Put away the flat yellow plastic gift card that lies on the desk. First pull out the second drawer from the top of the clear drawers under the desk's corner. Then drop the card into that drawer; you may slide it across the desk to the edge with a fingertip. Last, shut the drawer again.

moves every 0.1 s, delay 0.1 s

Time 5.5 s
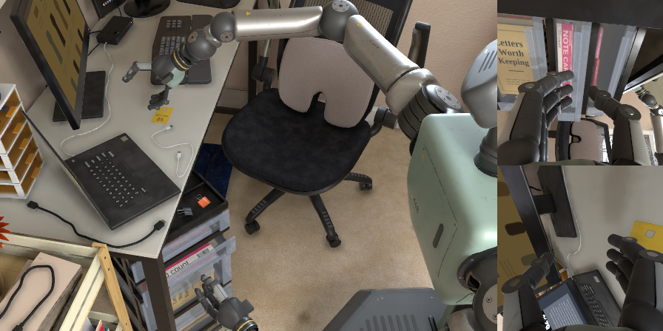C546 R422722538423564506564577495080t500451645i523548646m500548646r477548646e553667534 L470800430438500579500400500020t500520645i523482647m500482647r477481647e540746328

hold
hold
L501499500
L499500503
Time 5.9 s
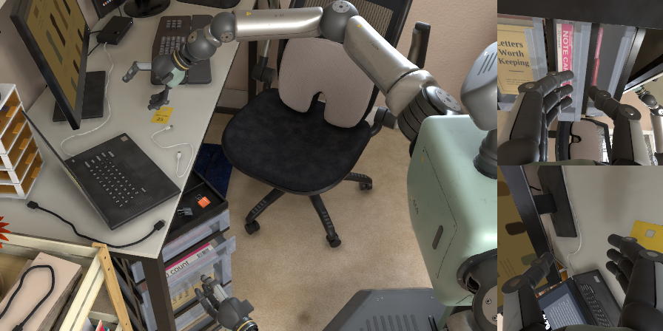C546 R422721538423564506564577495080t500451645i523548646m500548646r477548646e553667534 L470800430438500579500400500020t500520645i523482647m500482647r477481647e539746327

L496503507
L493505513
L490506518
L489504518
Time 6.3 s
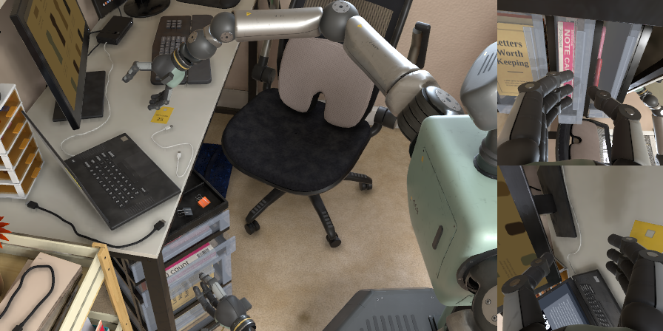C546 R422721538423564506564577495080t500451645i523548646m500548646r477548646e553667534 L467801434439500579500400500020t500520645i523482647m500482647r477481647e540748335

L490502515
L492500510
L495499506
L497499503
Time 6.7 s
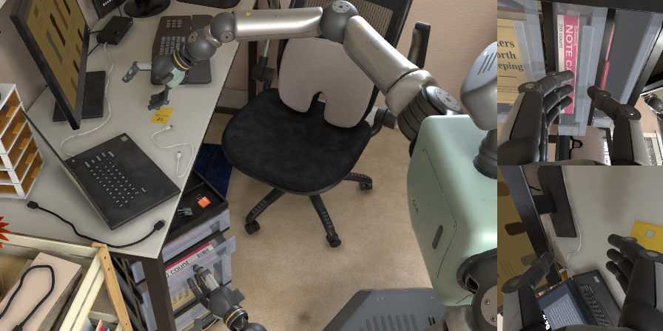C546 R422721538423564506564577495080t500451645i523548646m500548646r477548646e553667534 L463802440439500579500400500020t500520645i523482647m500482647r477481647e541749343

hold
hold
Lt500499500i500502500m500502500r500502500
Lt500496500i500505500m500505500r500505500
Li500505500m500505500r500505500
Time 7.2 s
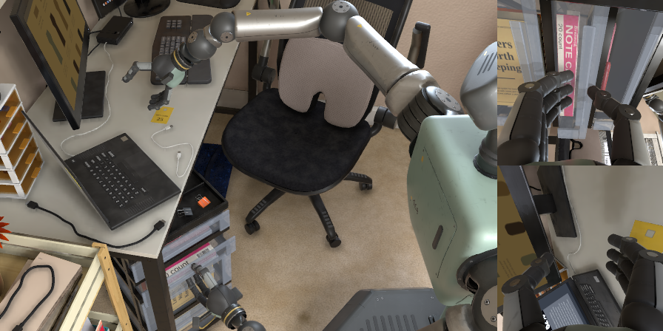C546 R422721538423564506564577495080t500451645i523548646m500548646r477548646e553667534 L463802441438500579500400500019t500520645i523483647m500483647r477482647e541749344

Lt500499500i500505500m500505500r500505500
Lt500501500i500505500m500505500r500505500
Li500505500m500505500r500505500
Lt500501500i500505500m500505500r500505500
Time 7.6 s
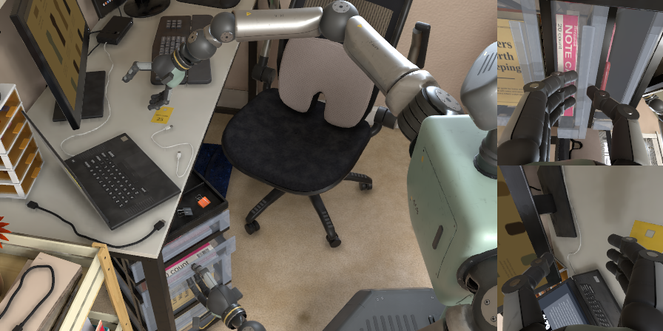C546 R422721538423564506564577495080t500451645i523548646m500548646r477548646e553667534 L463802441438500579500400500012t500519645i523489647m500489647r477488647e541749343

Li500506500m500506500r500505500
Li500501500m500501500r500503500
Lt500490497i500505498m500505498r500505498
Lt500480492i500509495m500509495r500509495
Lt500474487i500514493m500514493r500513493
Lt500476488r500513493
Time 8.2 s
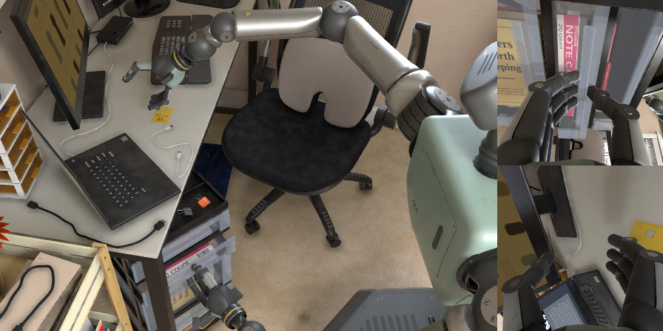C546 R422721538423564506564577495080t500451645i523548646m500548646r477548646e553667534 L462802441438500579500400500007t500517644i523492647m500492647r477492647e541749344

Li500515493m500515493r500515493
hold
Lt500478490
hold
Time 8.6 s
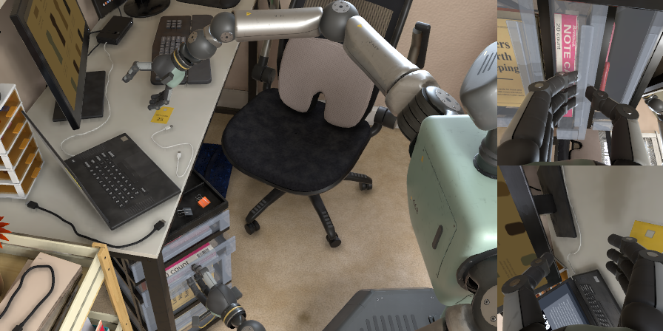C546 R422721538423564506564577495080t500451645i523548646m500548646r477548646e553667534 L462802441438499579501400499004t500514643i523492647m500492647r477492647e542749344

hold
L504503496t500481491i500516492m500516492
L506504493
L513505484
